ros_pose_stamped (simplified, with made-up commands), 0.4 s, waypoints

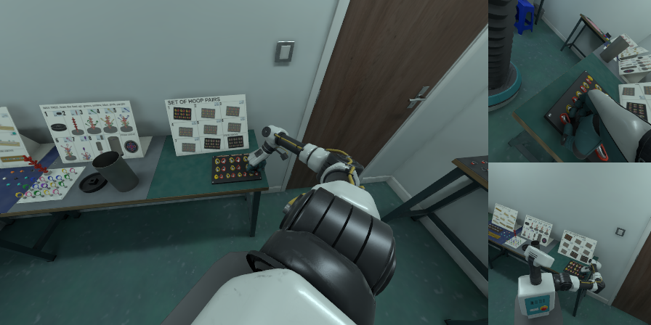R 354 -506 11, 0 0 -100, 50 87 0, 5, tips 18 33 106, 18 62 108, 6 43 74, -10 41 65, -21 40 58. Base. Head -48 47. Camera 47 -66 664, 45 -51 -74, -75 -66 0
pose: {position: {x: 0.3542, y: -0.5063, z: 0.0113}, orientation: {x: 0.257, y: 0.966, z: 0.000, w: 0.000}}
gripper: {position: 0.0050}
thumb: {thumb_x: 0.0176, thumb_y: 0.0326, thumb_z: 0.1064}
index: {index_x: 0.0178, index_y: 0.0618, index_z: 0.1080}
middle: {middle_x: 0.0065, middle_y: 0.0434, middle_z: 0.0739}
ring: {ring_x: -0.0098, ring_y: 0.0407, ring_z: 0.0652}
little: {little_x: -0.0214, little_y: 0.0403, little_z: 0.0584}
base: {forward: 0.0000, left: 0.0000, turn_left: 0.000}
head: {pan: -0.846, tilt: 0.819}

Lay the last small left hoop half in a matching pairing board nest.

pose: {position: {x: 0.4406, y: -0.4487, z: 0.1320}, orientation: {x: 0.288, y: 0.958, z: 0.000, w: 0.000}}
gripper: {position: 0.0075}
thumb: {thumb_x: 0.0176, thumb_y: 0.0306, thumb_z: 0.1064}
index: {index_x: 0.0178, index_y: 0.0630, index_z: 0.1080}
middle: {middle_x: 0.0064, middle_y: 0.0436, middle_z: 0.0736}
ring: {ring_x: -0.0098, ring_y: 0.0403, ring_z: 0.0661}
little: {little_x: -0.0215, little_y: 0.0393, little_z: 0.0593}
base: {forward: -0.0001, left: -0.0001, turn_left: 0.000}
